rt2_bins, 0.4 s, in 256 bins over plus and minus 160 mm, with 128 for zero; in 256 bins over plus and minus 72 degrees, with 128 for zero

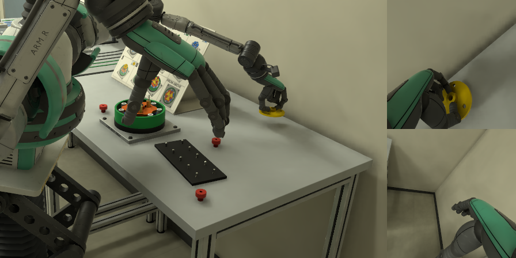R 343 -415 1213, 0 0 -100, 100 0 0, 96, tips 15 -12 123, 21 106 124, 4 106 125, -13 107 122, -28 104 102. L 648 430 895, 0 0 -100, -86 -52 0, 9, tips 18 -29 106, 18 -63 108, 6 -44 65, -10 -41 58, -22 -41 52. Base. Camera 347 -1006 1469, 4 91 -41, 100 -1 7

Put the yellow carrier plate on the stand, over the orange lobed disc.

0 128 128 128 128 128 128 0 128 128 128 128 128 128 128 128 128 128 128 128 128 128 128 105 128 195 128 128 128 255 128 128 128 128 128 128 128 127 127 128 127 127 128 128 128 128 128 128
